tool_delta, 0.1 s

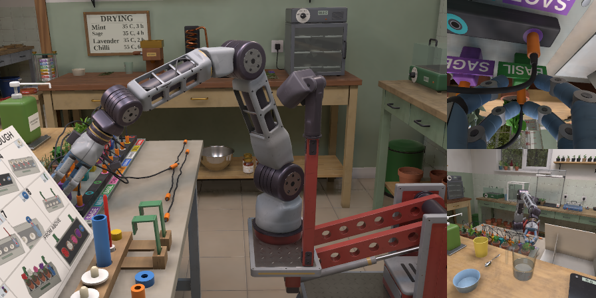R -411 407 1028, -65 75 -13, 20 1 -98, 30, tips 18 -23 146, 18 23 146, -18 8 144, -18 -9 144. Base. Camera 1295, -1 30 95, 100 2 0

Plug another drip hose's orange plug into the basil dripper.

R499500500500500500544t500470500i500521502m500513501r500487501 B500500500
